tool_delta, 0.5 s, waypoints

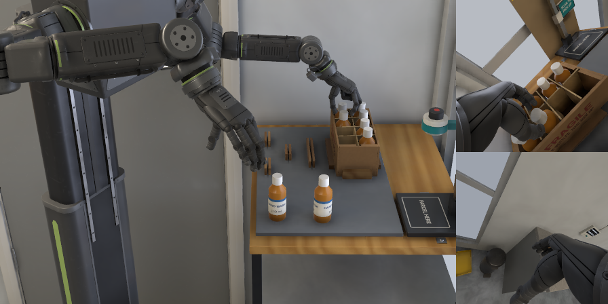R -5 575 1012, 0 100 0, 82 0 -57, 81, tips 13 -10 103, 18 89 104, 3 90 105, -11 90 102, -24 88 86. L 302 899 1806, 1 100 -1, -99 1 16, 34, tips 12 -16 104, 20 -63 106, 5 -62 105, -8 -34 54, -18 -33 49. Base. Camera 1044, -2 49 87, 100 3 0

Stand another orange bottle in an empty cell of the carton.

R500500500500500500500 L595540455500500520499t500499500i500500500m500500500r500500502l500500501
